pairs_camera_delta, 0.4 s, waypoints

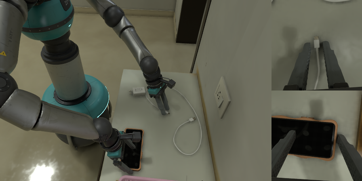R -17 246 728, 37 60 71, -9 79 -61, 80. L 131 86 893, 34 80 49, -56 59 -58, 23. Camera 714, 0 -70 -72

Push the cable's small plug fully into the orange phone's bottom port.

R: position x=-2 y=+8 z=+7 rotation rx=-1.2 ry=-0.6 rz=+0.7 | L: position x=+1 y=+2 z=+2 grip=-23
